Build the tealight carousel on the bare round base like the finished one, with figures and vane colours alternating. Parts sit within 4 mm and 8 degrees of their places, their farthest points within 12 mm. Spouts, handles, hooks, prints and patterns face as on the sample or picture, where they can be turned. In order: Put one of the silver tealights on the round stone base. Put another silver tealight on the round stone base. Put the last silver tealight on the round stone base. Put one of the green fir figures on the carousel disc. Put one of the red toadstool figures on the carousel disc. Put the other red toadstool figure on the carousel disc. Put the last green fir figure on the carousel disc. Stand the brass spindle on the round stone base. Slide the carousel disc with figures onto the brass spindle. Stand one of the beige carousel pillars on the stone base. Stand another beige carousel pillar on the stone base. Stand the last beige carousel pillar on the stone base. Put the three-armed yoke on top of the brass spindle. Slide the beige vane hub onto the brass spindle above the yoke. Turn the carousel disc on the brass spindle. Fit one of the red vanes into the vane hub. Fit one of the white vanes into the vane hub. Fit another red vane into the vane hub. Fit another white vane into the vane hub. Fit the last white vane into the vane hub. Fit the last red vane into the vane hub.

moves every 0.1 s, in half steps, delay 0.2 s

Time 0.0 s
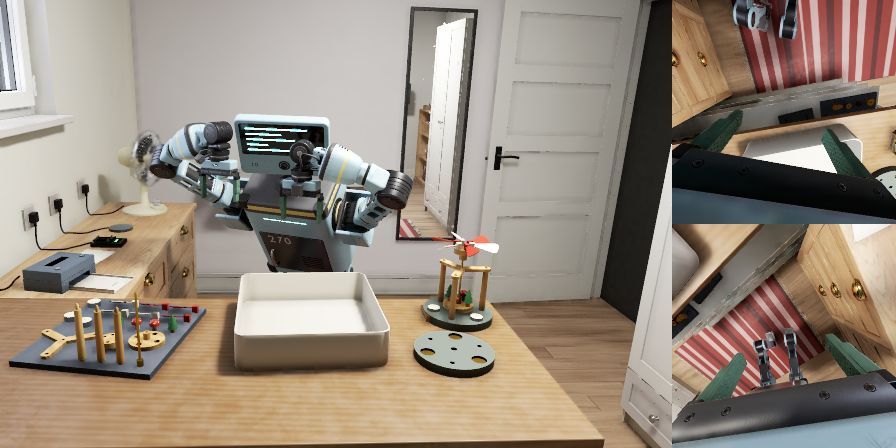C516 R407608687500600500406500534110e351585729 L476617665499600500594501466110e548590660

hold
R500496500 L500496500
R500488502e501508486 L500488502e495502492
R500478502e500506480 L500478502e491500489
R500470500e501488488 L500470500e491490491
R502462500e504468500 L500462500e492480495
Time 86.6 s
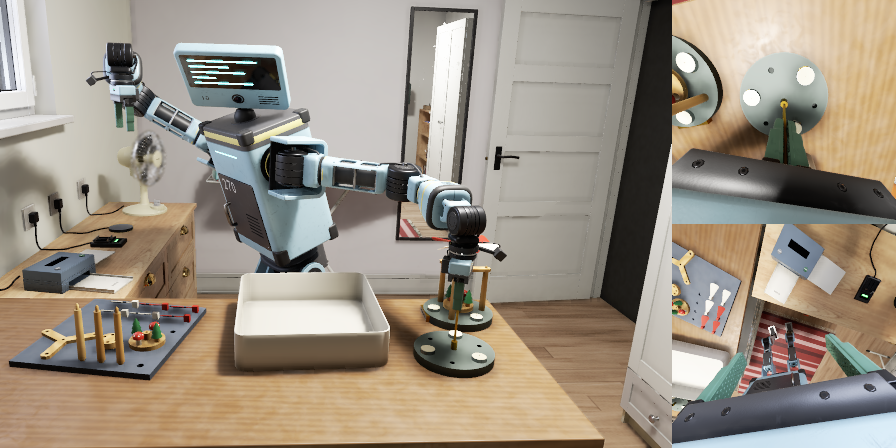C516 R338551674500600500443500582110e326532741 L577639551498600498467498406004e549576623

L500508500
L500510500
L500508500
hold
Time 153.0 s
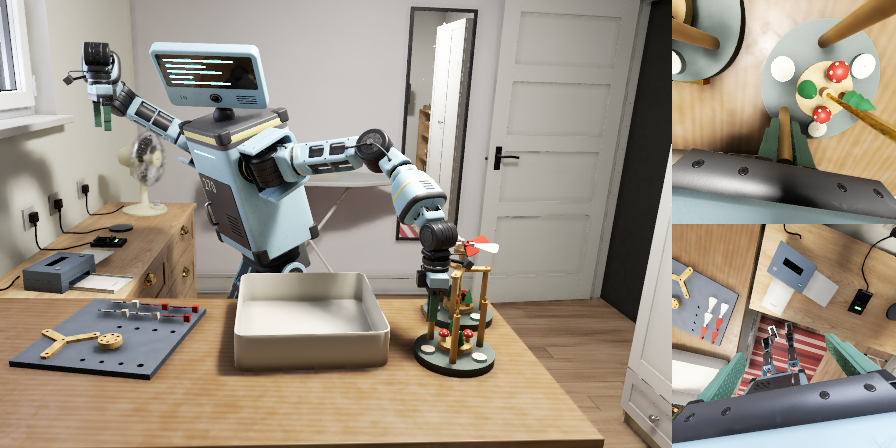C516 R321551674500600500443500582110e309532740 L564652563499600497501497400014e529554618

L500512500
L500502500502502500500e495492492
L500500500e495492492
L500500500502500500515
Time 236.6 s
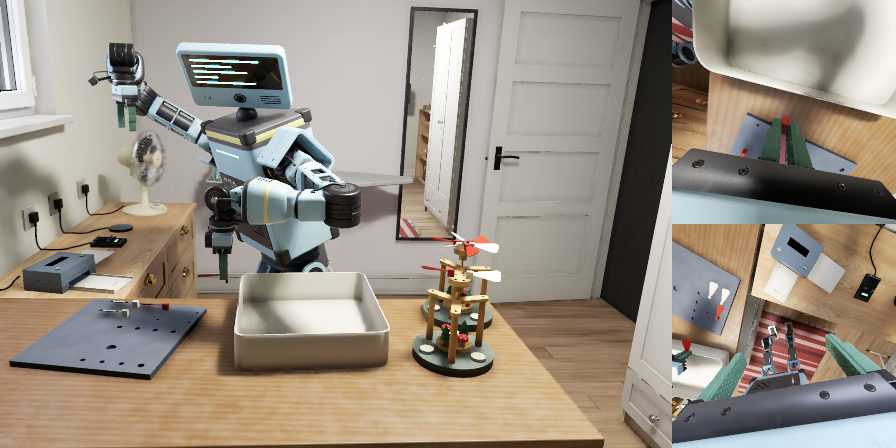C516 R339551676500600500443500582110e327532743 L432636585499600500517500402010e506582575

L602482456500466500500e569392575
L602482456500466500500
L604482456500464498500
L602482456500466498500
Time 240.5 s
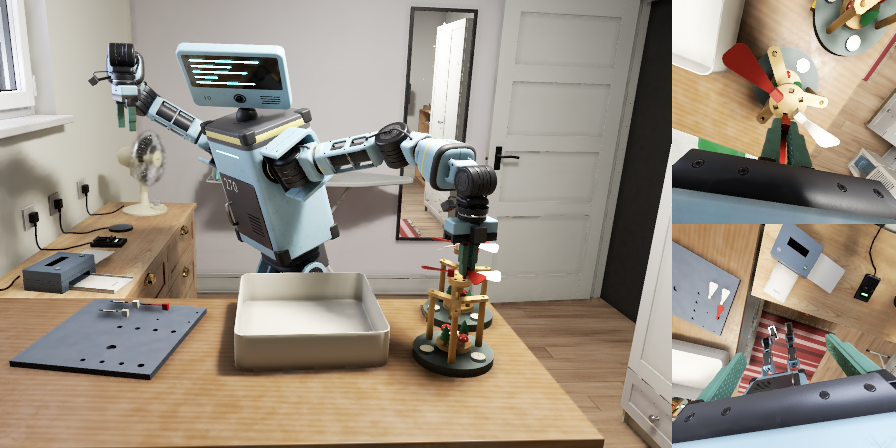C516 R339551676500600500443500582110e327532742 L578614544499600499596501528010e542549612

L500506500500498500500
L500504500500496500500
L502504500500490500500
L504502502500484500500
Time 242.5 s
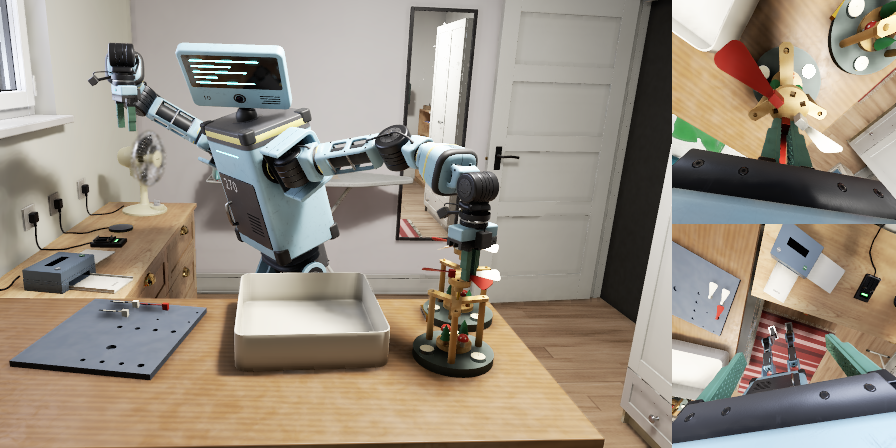C516 R338551676500600500443500582110e327532742 L580618545499600498586502551010e542551611

L500522498502502500500
hold
hold
L500512498
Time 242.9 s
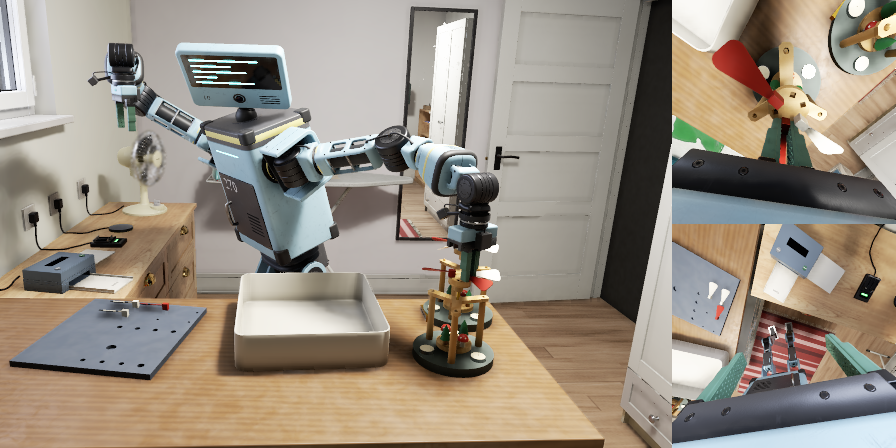C516 R338551676500600500443500582110e327532742 L580618545499600499586502551010e542552611

L498504498
L498502498
L500502498500500500510
L500502500500500500504
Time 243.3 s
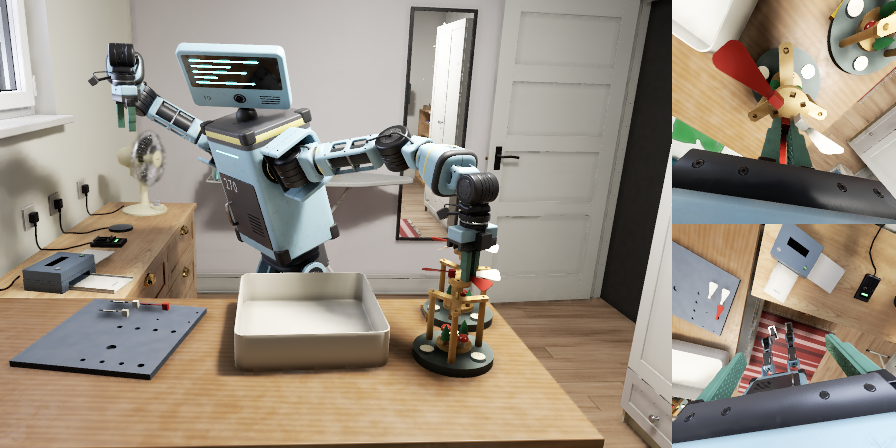C516 R339551676500600500443500582110e327532742 L580618545499600499586501551010e542551611

L500498500
L500490500
L500480500
L500472500
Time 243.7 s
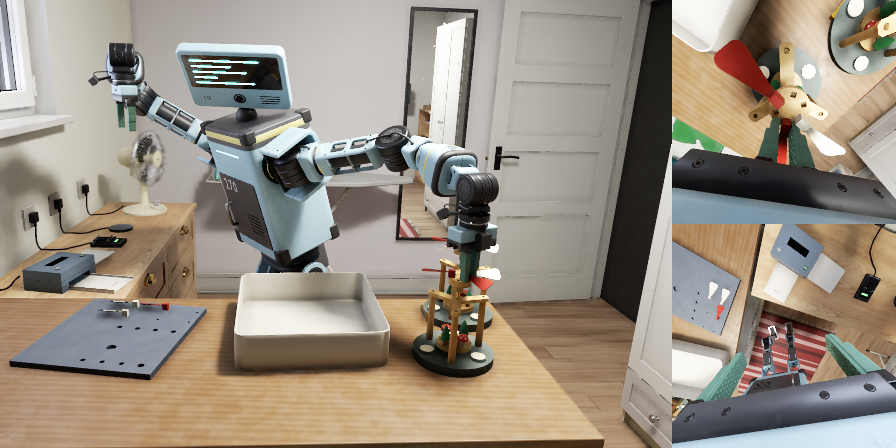C516 R339551676500600500443500582110e327532742 L580618545499600499586501551014e542551611

L498468500
L480460504500506500500e496464515
L455454509500514500515e495448531
L427472514500522500500e499446544
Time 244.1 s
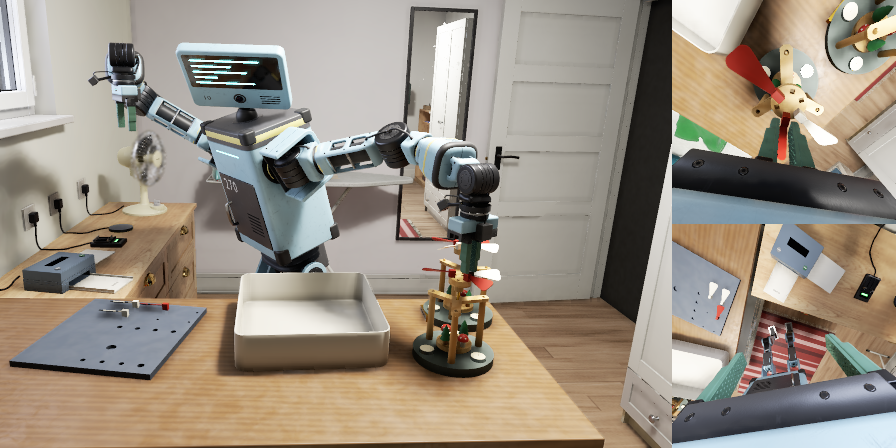C516 R339551676500600500443500582110e327532742 L579612545499600499586501551014e541549612

L403498517500528500500e499454548
L392512520500532502500e499460544
L384522521500534502500
L380526521500536500500
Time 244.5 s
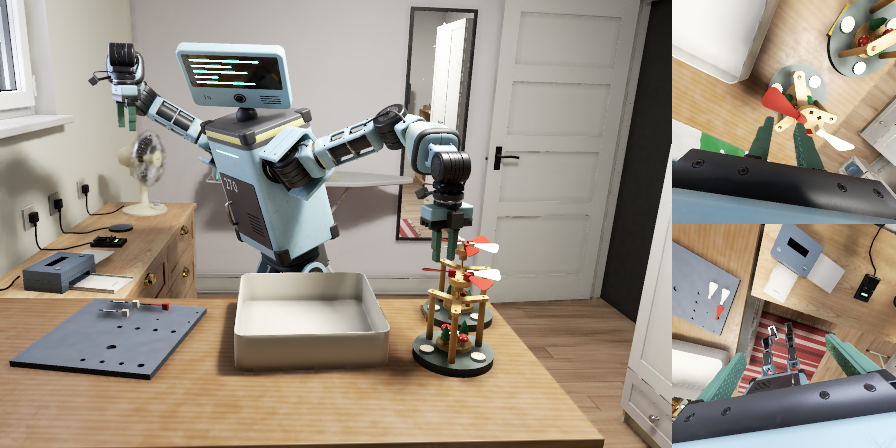C516 R339551676500600500443500582110e327531742 L562607548500600499594501534029e541538620

L376526522500536500500
L378526524500536502500
L378526524500536502500
L380526521500536502500
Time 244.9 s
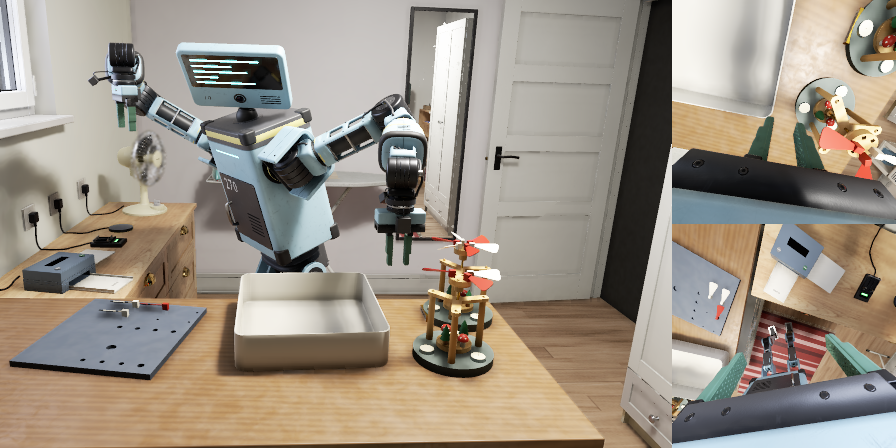C516 R339551676500600500443500582110e327532742 L535612553500600499600500509029e540531626

L380526521500536502500
L378526522500534502500
L378526522502534500500
L380526521500536500500
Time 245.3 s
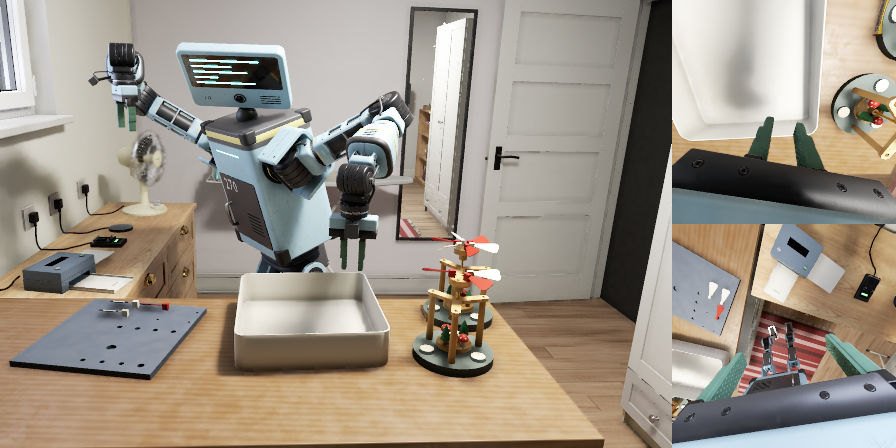C516 R339551676500600500443500582110e327532742 L509618558499600499598500481029e538530623

L380526523500536502500
L380526523500534502500
L380526521500534500500
L380526521500536500500
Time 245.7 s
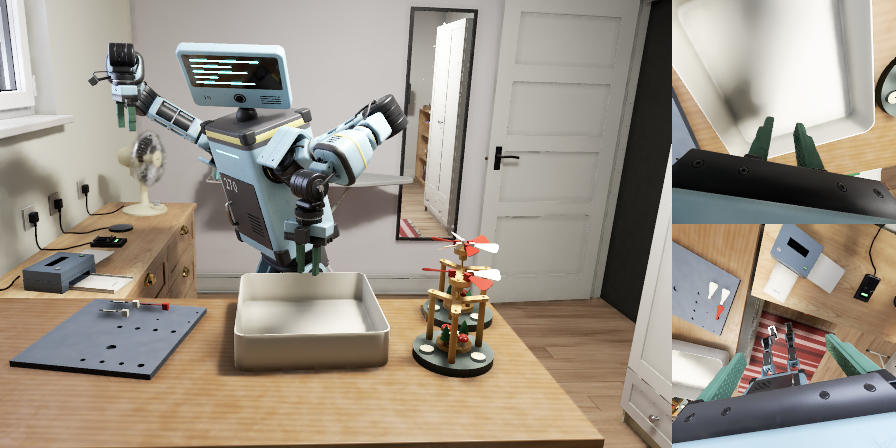C516 R339551676500600500443500582110e327532742 L483623563500600499590500456029e533531612

L380526521500536502500
L382524521500534502500
L386524521500532500500
L397522518500530500500
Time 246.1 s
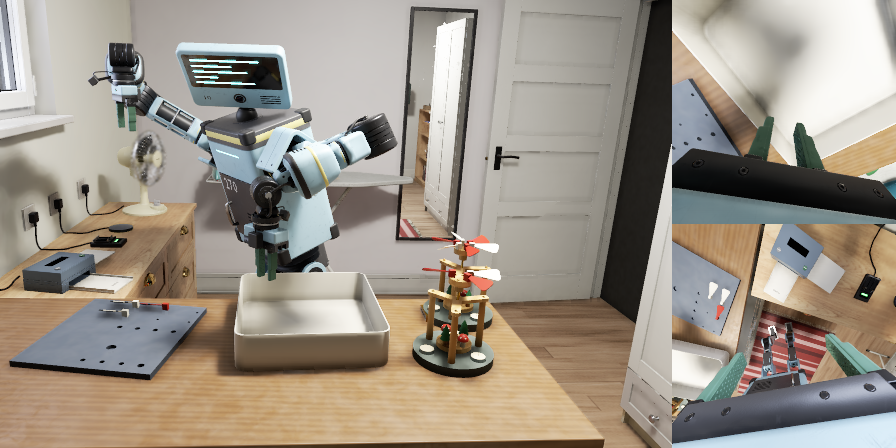C516 R339551676500600500443500582110e327532742 L456629568500600500575500434029e525542594

L409520516500526502500
L419518515500522502500
L415520515500524500500e420640471
L398522519500530500500e393624476
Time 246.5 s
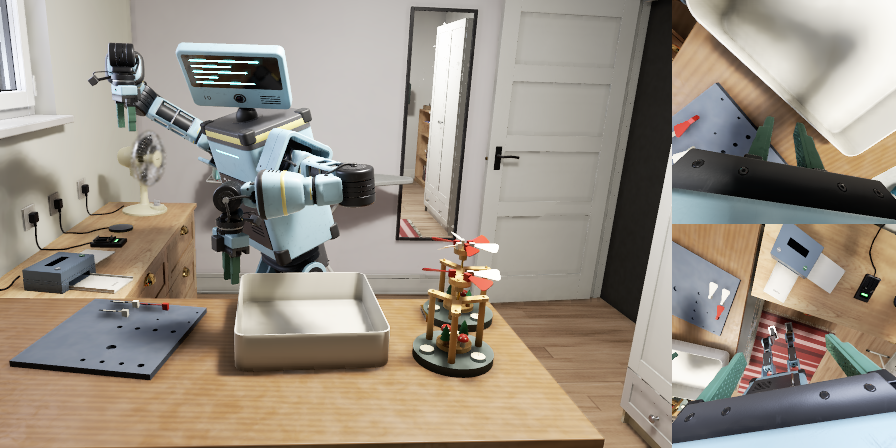C516 R339551676500600500443500582110e327532742 L435633572499600500559500419029e514570578

L384522523500534500500
L378526526500534500500e372574490
L378526526500536502500e376536492
L380524523498536502500e381516497
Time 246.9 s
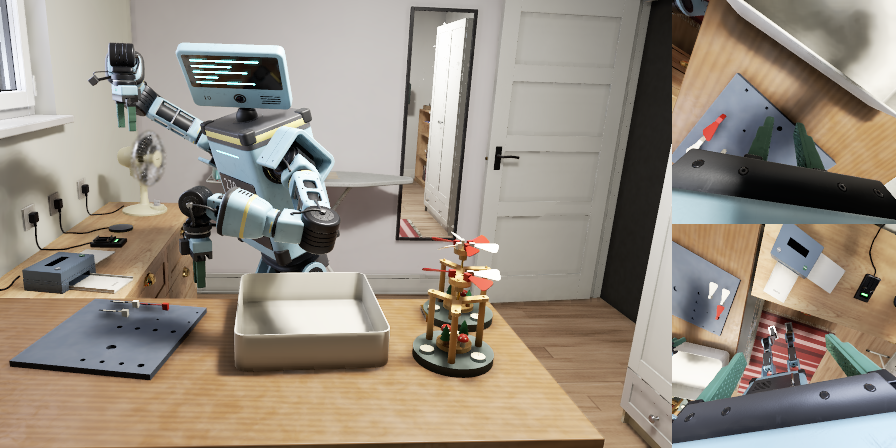C516 R339551676500600500443500582110e327532742 L412638576500600500539501408029e492598573

L378526524498536500500e380516507
L378526524500536500500
L382530523500534502500
L388532521500532502500
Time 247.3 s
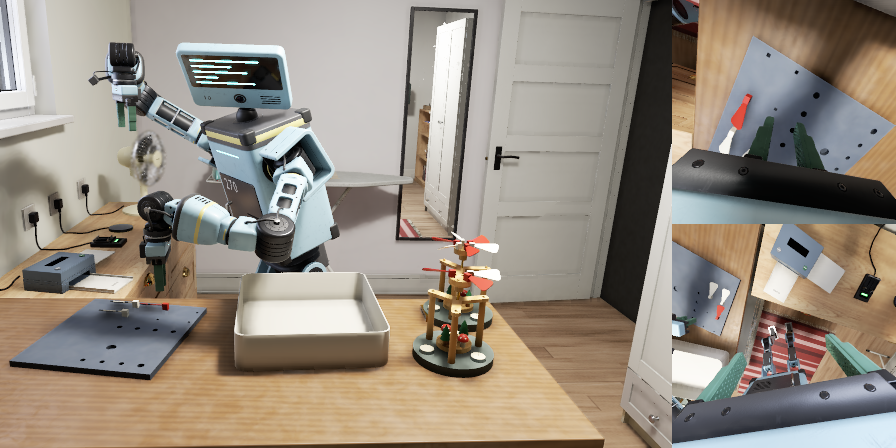C516 R339551676500600500443500582110e327531742 L386643581500600500513500401029e464604573

L407536518500528502500
L439540513500518502500
L468538506500510502500
L488522501
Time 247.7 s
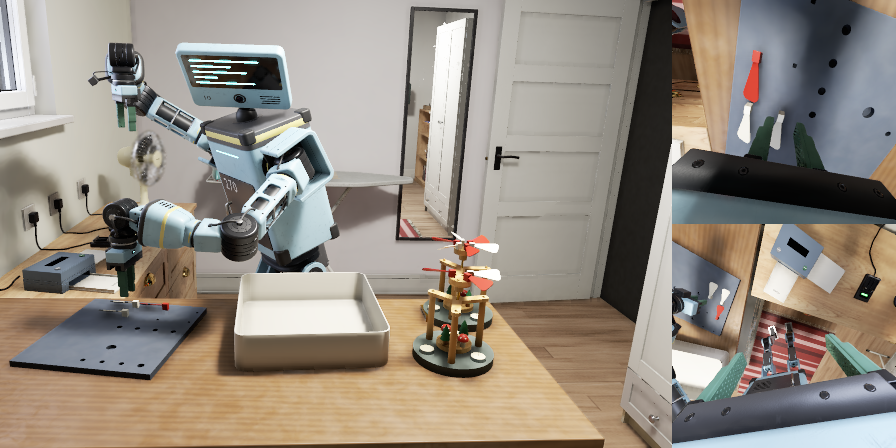C516 R338551676500600500443500582110e327532742 L364650586500600500491500400029e442606579

hold
hold
hold
hold
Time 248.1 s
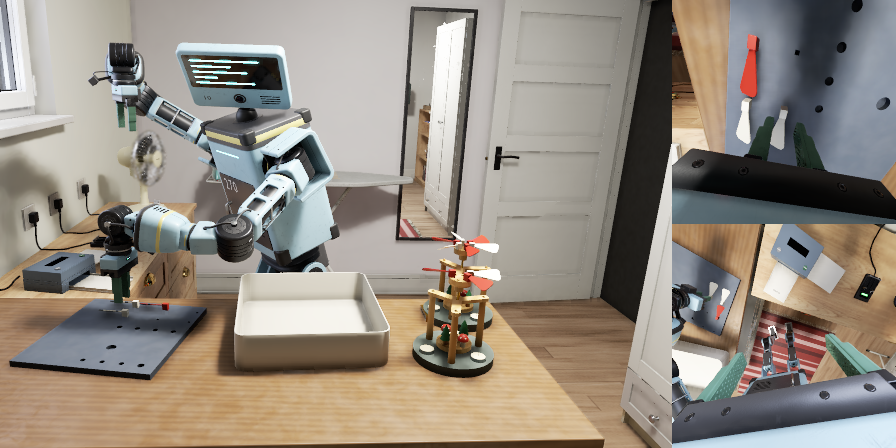C516 R339551676500600500443500582110e327532742 L361654586499600500488500401029e438608582

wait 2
L500514500
L502528500502500500500
L502538502
L500540502
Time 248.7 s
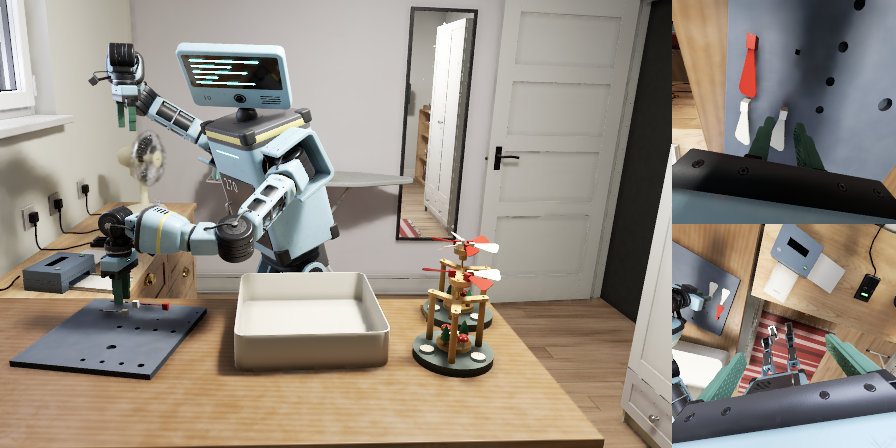C516 R339551676500600500443500582110e327532742 L361656586499600500488500401029e439608582

L500536502
L500528500
L500514500
hold
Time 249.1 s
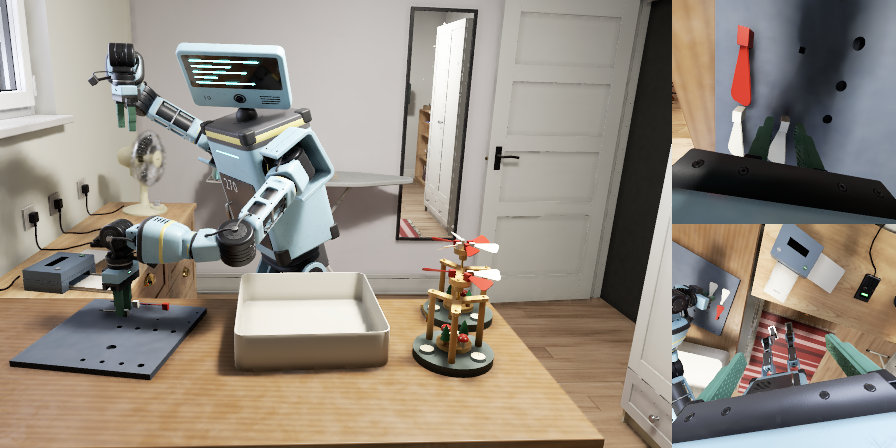C516 R339551676500600500443500582110e327532742 L361664586499600501488501401029e439612583

hold
L500500500500500500471
hold
hold
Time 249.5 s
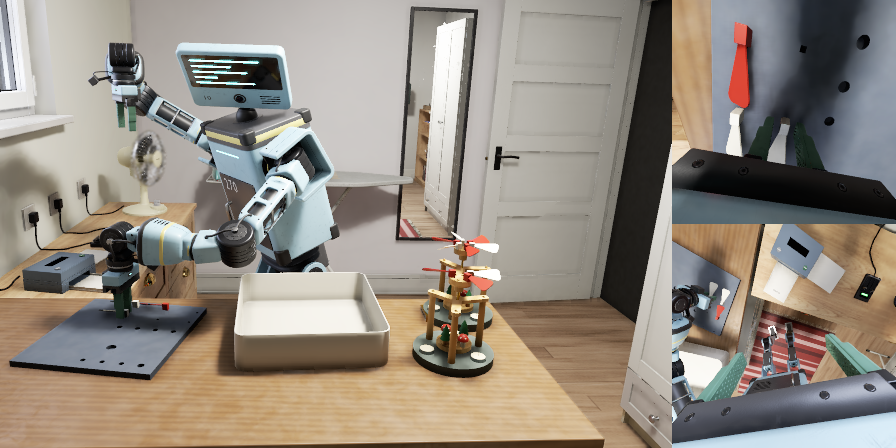C516 R339551676500600500443500582110e327532742 L361665586499600501488501401026e439612584

hold
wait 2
L500482500
L502460500
L516444496500502500500
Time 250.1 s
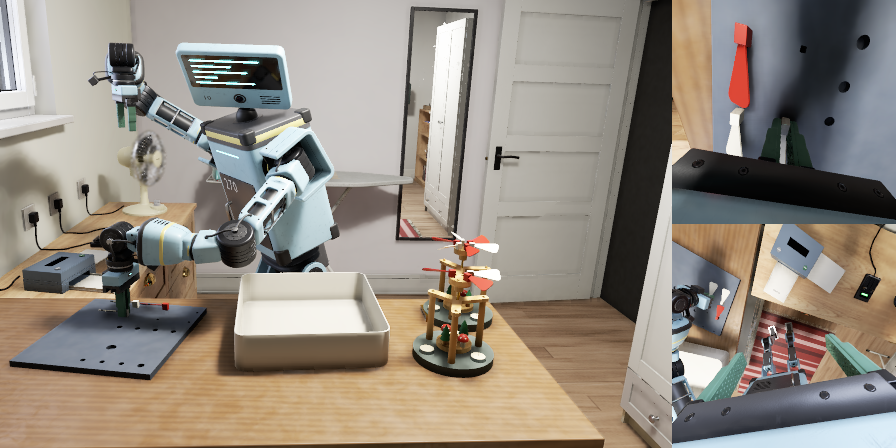C516 R339551676500600500443500582110e327532742 L361665586499600501488501401010e439612584

L534438494500504500500
L567444490500508500500
L595452487500512498500e588476460
L613464485500514498500
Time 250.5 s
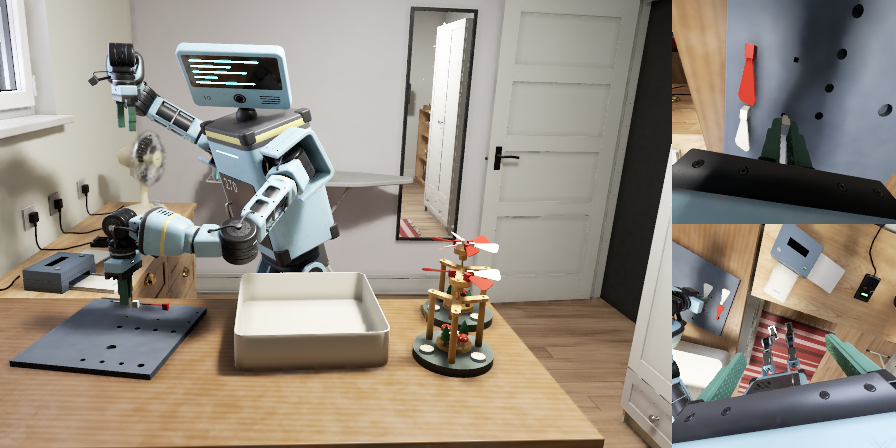C516 R339551676500600500443500582110e327532742 L365654586499600501487500401010e442609580

L617472485502514498500
L621476483502516500500
L619476483500516500500
L619476485500514498500
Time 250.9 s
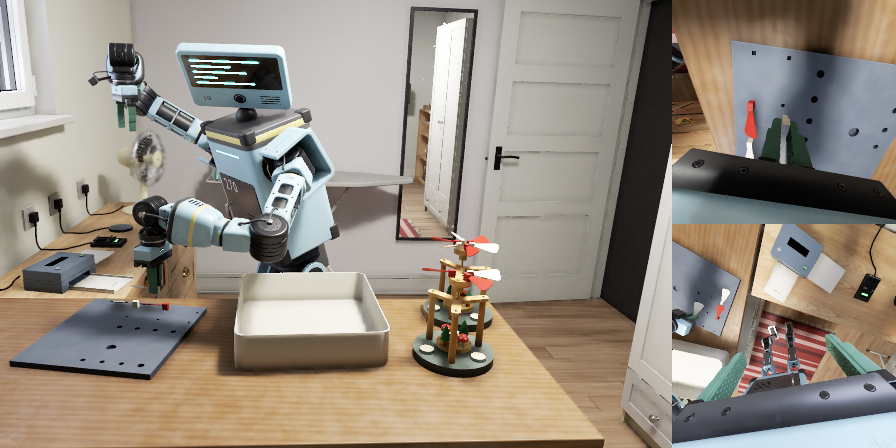C516 R339551676500600500443500582110e327532742 L388645583499600500477500403010e464604573

L619476485502514498500
L621474482502516498500
L621474482500516500500
L619474485500514500500
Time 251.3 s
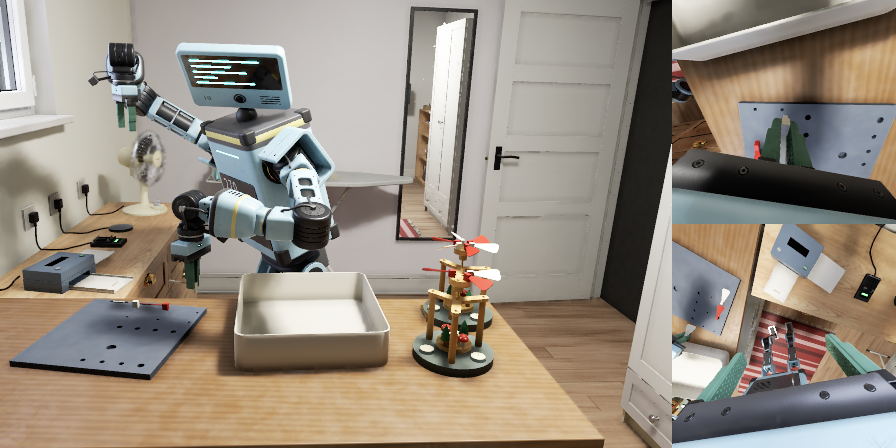C516 R339551676500600500443500582110e327532742 L414640579499600500466499406010e491593571

L617474485502514498500
L619474483500514498500e592372570
L619474483500514500500e584382585
L619474483500514500500e573398594
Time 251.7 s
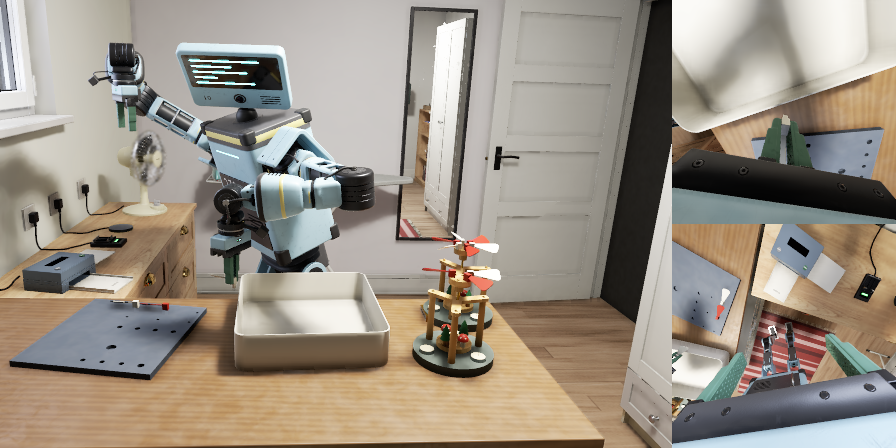C516 R339551676500600500443500582110e327532742 L439634576499600500456499410010e516569580

L621474482500516500500e559416598
L619474485500516498500e551434597
L619474485500514498500e543450594
L619474483500514498500e536466591
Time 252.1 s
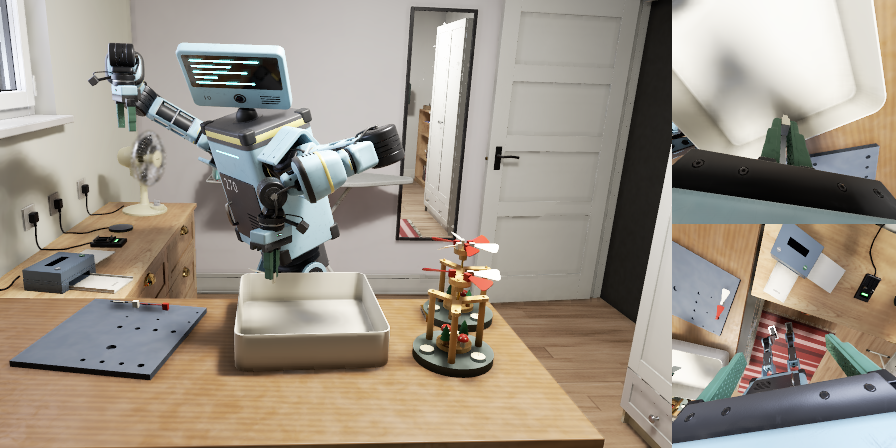C516 R339551676500600500443500582110e327532742 L465629572498600499446499416010e532546600

L617474483500516500500
L619474485502516500500
L619474485500516498500
L617474483500516498500
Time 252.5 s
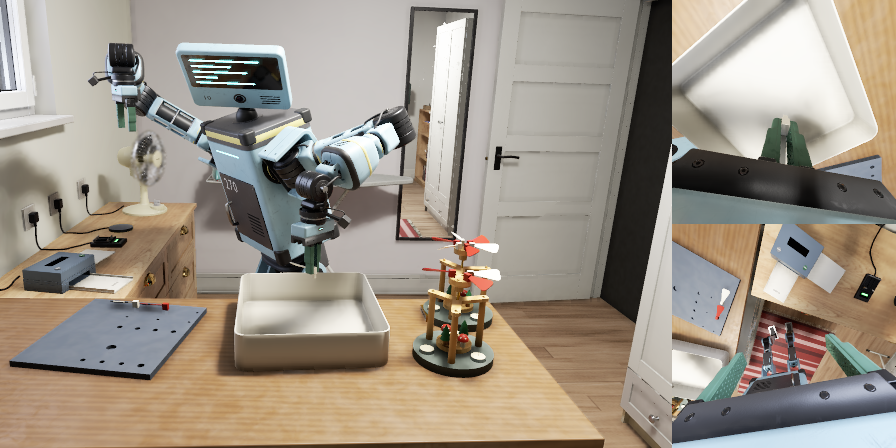C516 R339551676500600500443500582110e327532742 L491624568498600499437498422010e541538620

L617474483500516498500
L617476483500516500500
L617476483500514500500
L619474485500514498500
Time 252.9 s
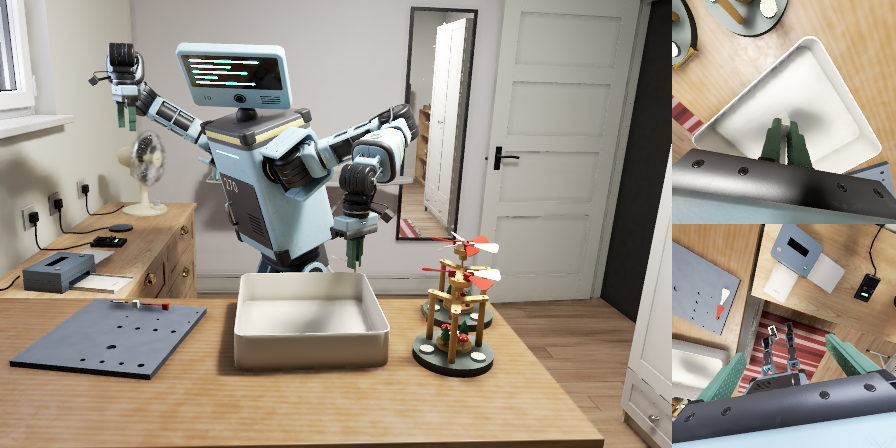C516 R339551676500600500443500582110e327532742 L517618565499600499429498430010e545538633

L617474485500516498500
L617474483500516498500
L617476483500516498500
L611482484500514498500
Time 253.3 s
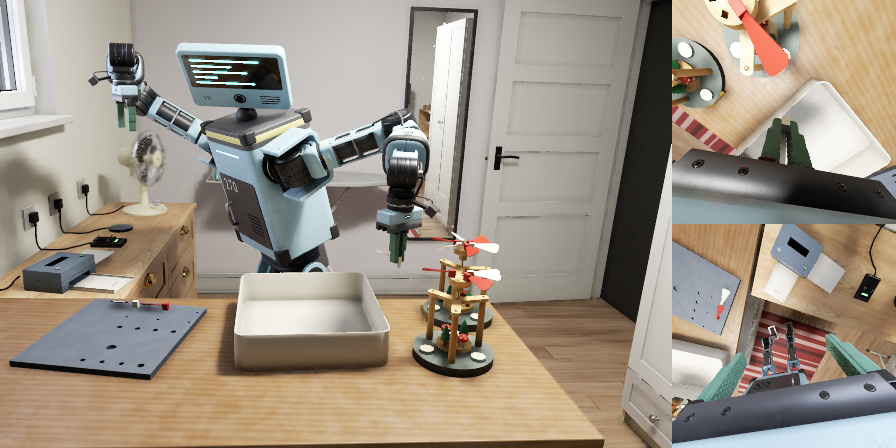C516 R339551676500600500443500582110e327532742 L543613561498600499421498438010e548541637

L601490485500512500500
L573506488500510498500
L544522493500506498500
L518518496
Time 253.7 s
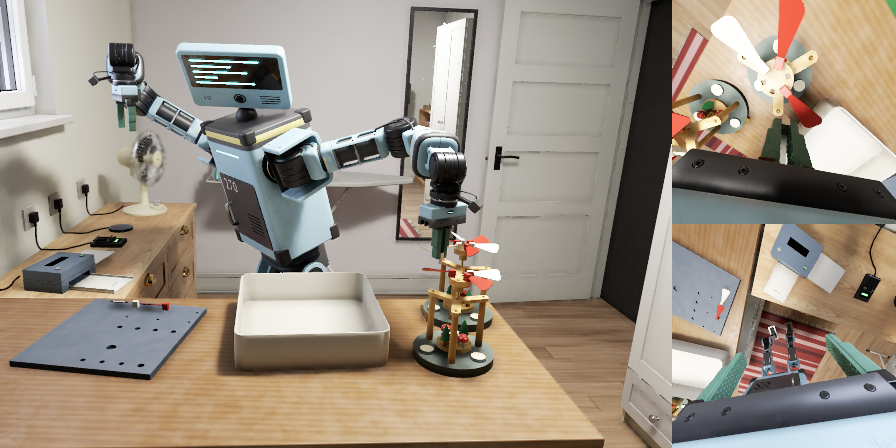C516 R339551676500600500443500582110e327532742 L567609558498600499416497447010e549547633

hold
hold
hold
hold
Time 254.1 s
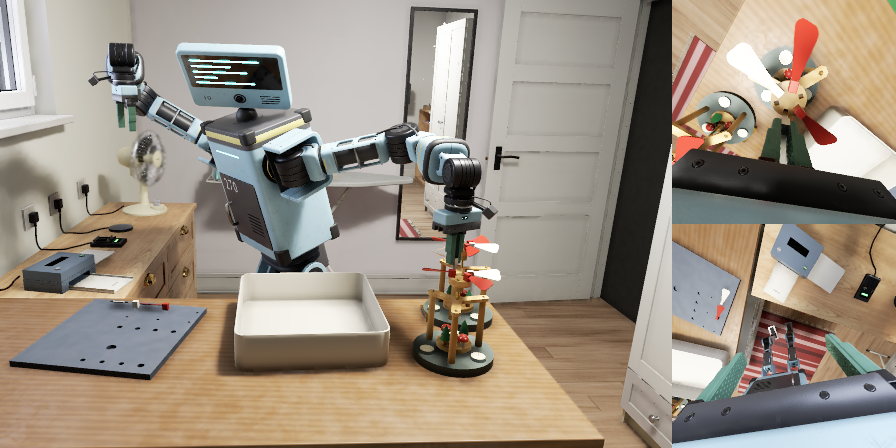C516 R339551676500600500443500582110e327532742 L573612557499600498414498449010e549550631

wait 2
L502502498500502500500
L504506496
L504508496500502500500
L504508496
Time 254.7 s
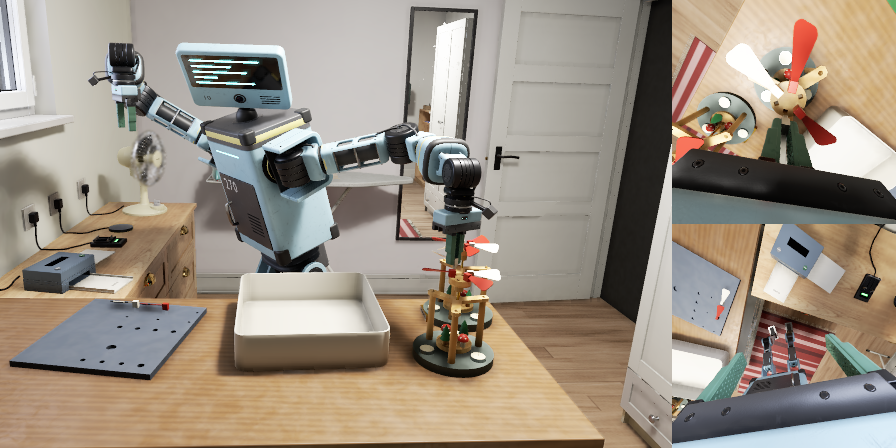C516 R339551676500600500443500582110e327532742 L573612557499600498414498449010e549550631

L502508498
L500510500
L500510500
L500510500
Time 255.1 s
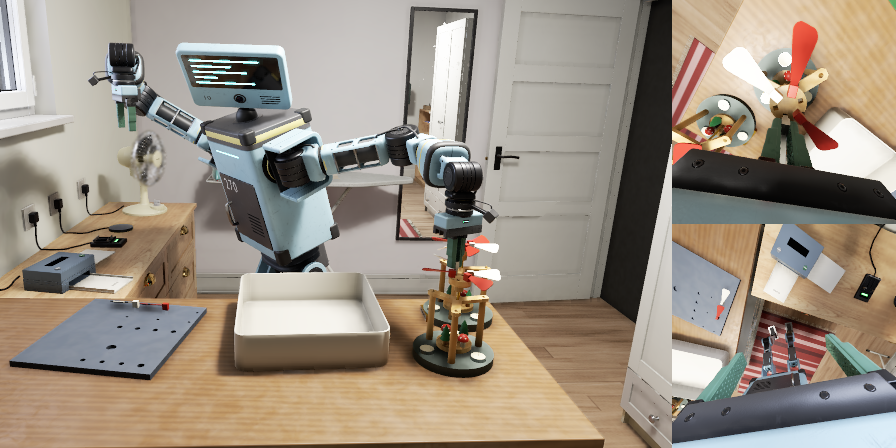C516 R339551676500600500443500582110e327532742 L574614556499600498413498450010e549551630

L500512500
L500512500
L500512498
L500514498
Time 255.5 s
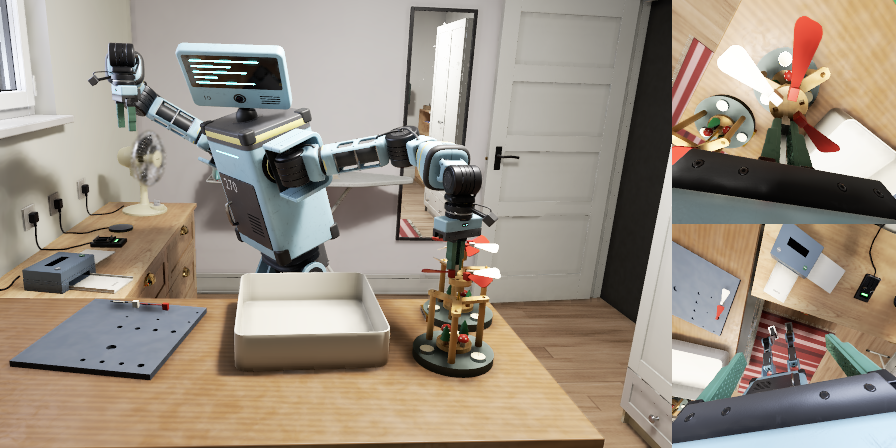C516 R339551676500600500443500582110e327532742 L574616556499600498413498450010e549552630

L500516498
L500518500
L502518500
L502518500
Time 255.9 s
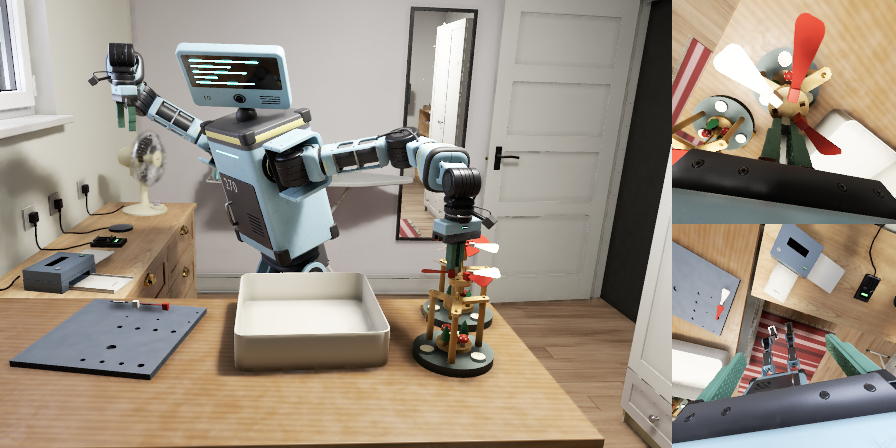C516 R338551676500600500443500582110e327532742 L573618556499600498414498450010e550553630

L502520498
hold
hold
hold
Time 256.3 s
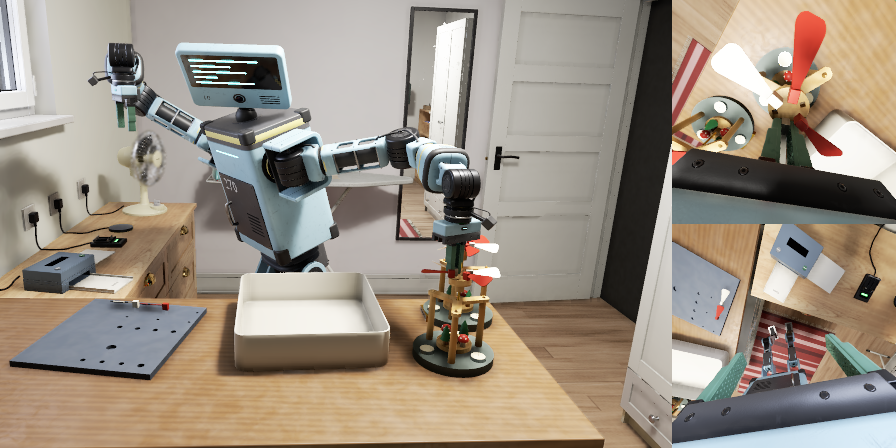C516 R338551676500600500443500582110e327532742 L573618556499600497414498450010e550553630

L500510498
L500502498
hold
L502502500500502500510
L500502500500500500504
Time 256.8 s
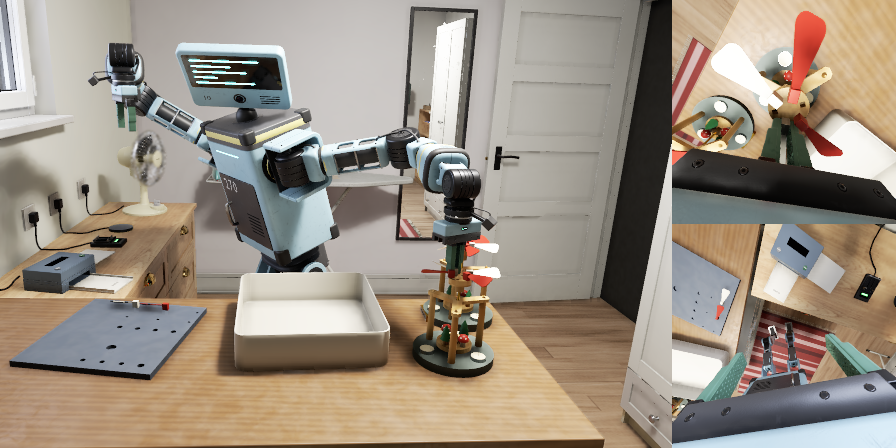C516 R339551676500600500443500582110e327532742 L573618556499600498413498450010e550553630

hold
L500500500500500500500
hold
L500490500
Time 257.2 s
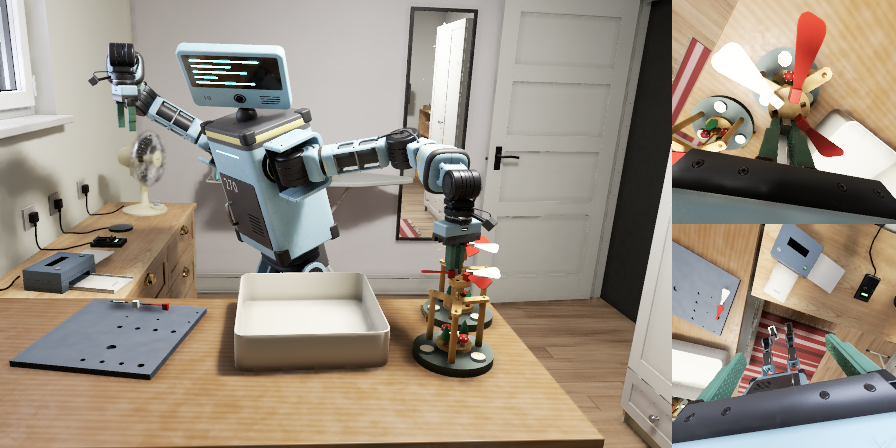C516 R339551676500600500443500582110e327532742 L573618556499600498413498450014e550553629

L500480500
L500472500
L496468500
L476468505500496500500
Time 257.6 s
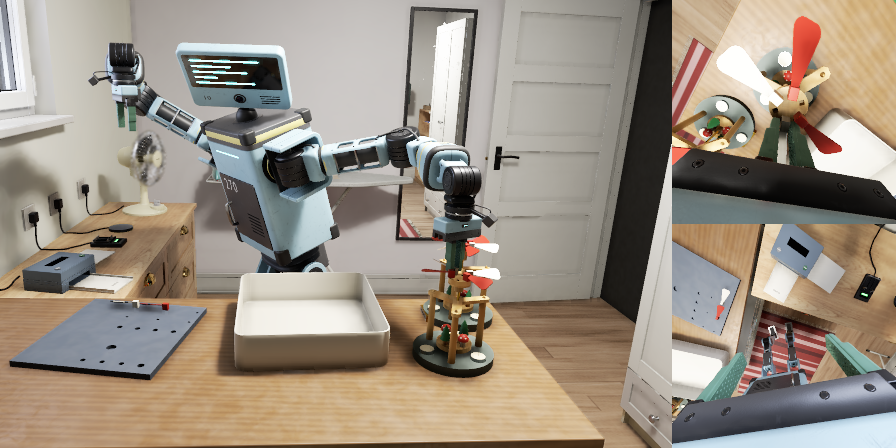C516 R339551676500600500443500582110e327532742 L573615556499600498413498450014e550552630

L449470512500494500515
L417488517500490500500
L396510522500486500500
L386520525500486500500e495472527
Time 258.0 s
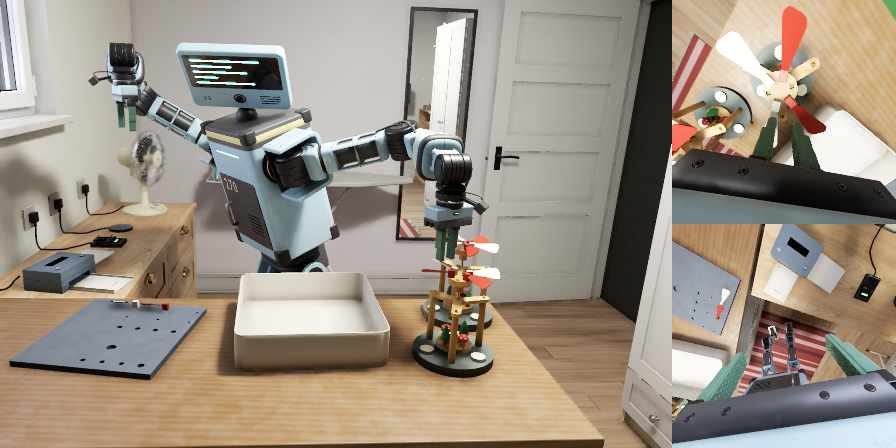C516 R339551676500600500443500582110e327532742 L566609558499600498415498447028e549548633

L384524525500486502500
L382524525500486502500
L382524525500484502500
L384524523500484502500
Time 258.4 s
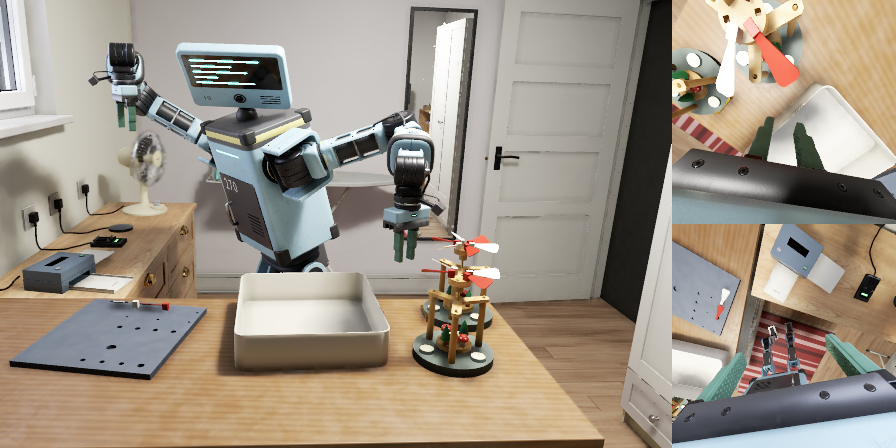C516 R339551676500600500443500582110e327532742 L541613563499600498421498439029e548542639

L382524523502486502500
L384524525502486500500
L384524525500486500500
L382524523500486502500
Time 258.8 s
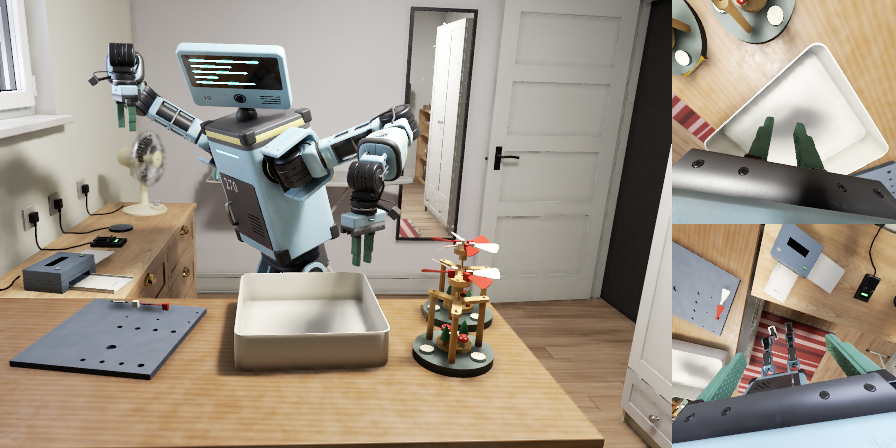C516 R339551676500600500443500582110e327532742 L516618569499600499428499430029e546538636

L384524523500484502500
L384524525500484502500
L384524525500484502500
L384524523500484502500
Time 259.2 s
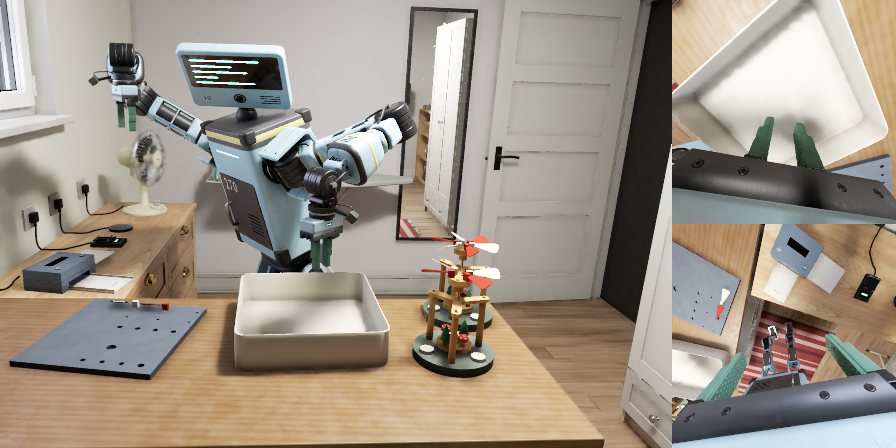C516 R339551676500600500443500582110e327532742 L490623574500600499437499423029e542536624

L384524523500484500500
L384524525500486500500
L384524525500486502500
L386524525500484502500
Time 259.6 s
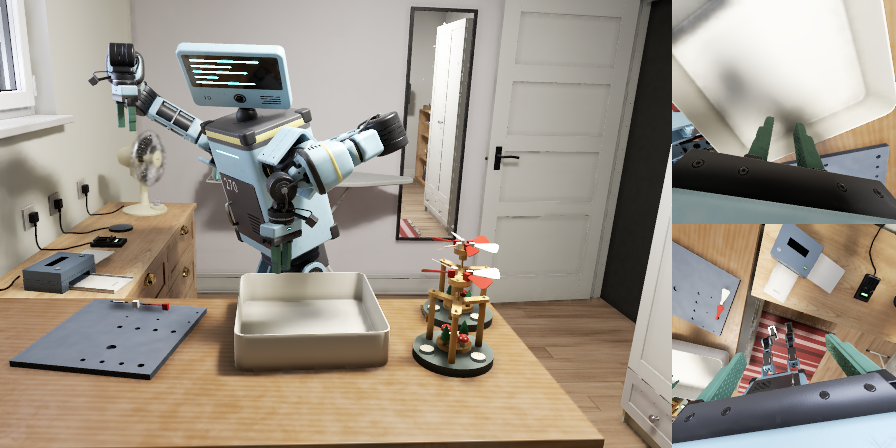C516 R339551676500600500443500582110e327532742 L465628580500600500446500416029e533541604

L388522523500484502500
L388522523500484502500
L388524523500484500500
L386524525500486500500e376640455
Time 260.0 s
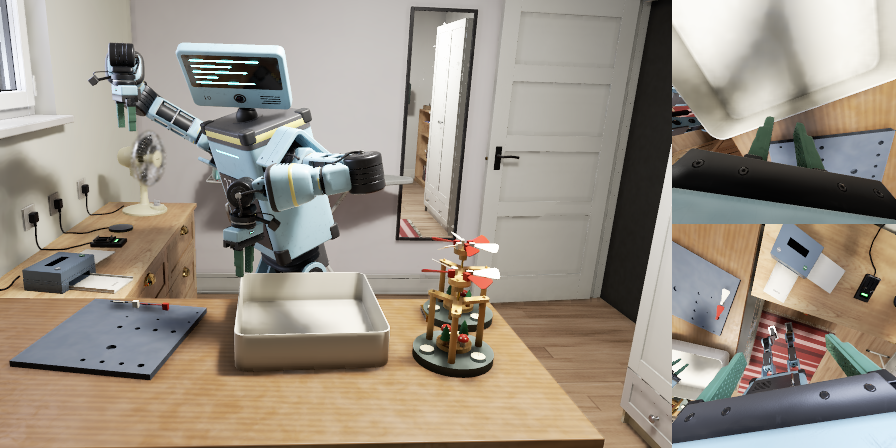C516 R339551676500600500443500582110e327532742 L440633585499600500455500411029e519563582

L382524527500486500500e368614472
L382522527498486500500
L382524527500486502500
L382526527500486502500e376542504
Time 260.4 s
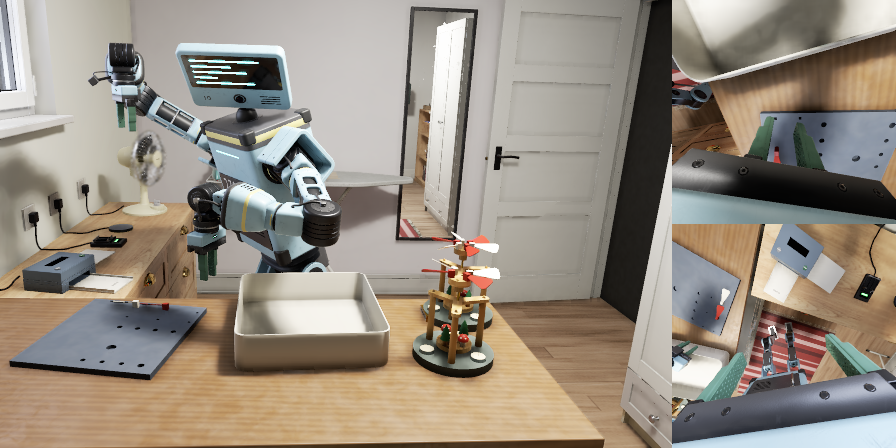C516 R339551676500600500443500582110e327532742 L415638590500600500466500406029e493593572

L384524527500486500500e380522507
L384522525500486500500e385506513
L384524525500486502500e390506520
L390526524500486502500e399510529
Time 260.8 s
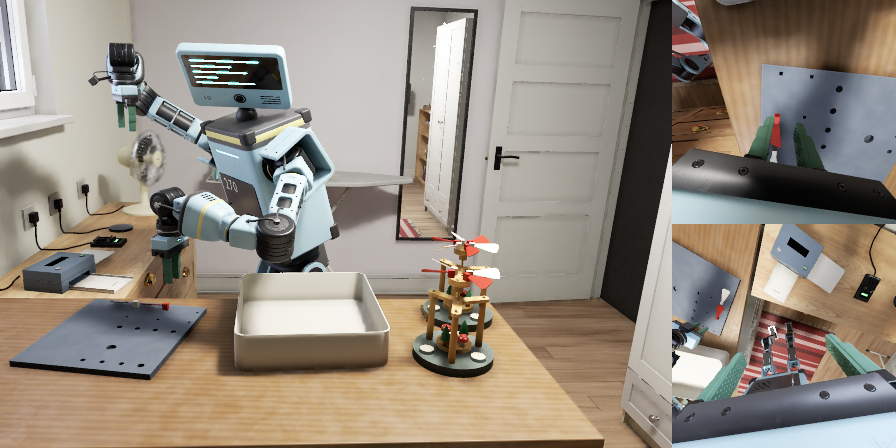C516 R339551676500600500443500582110e327532742 L390643596500600501476501403029e465604573

L400534523500488502500
L427536516500492502500
L459540509500496502500
L482528502500498502500
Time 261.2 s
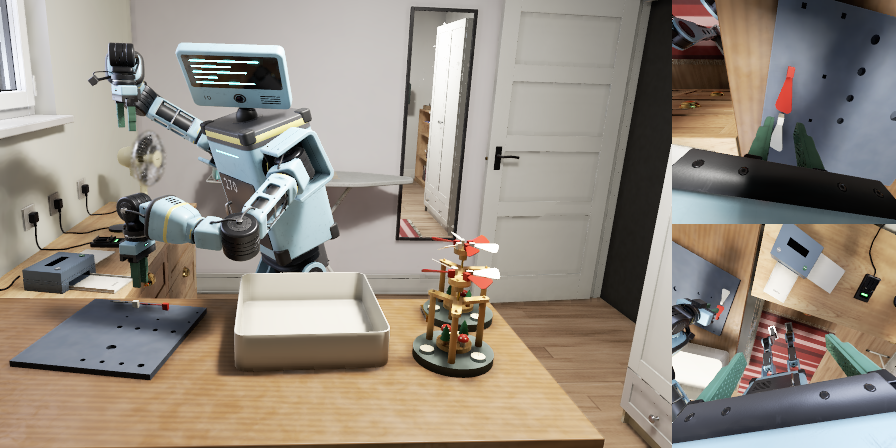C516 R339551676500600500443500582110e327532742 L367649601500600501486501401029e443606579

hold
L500502500
hold
hold
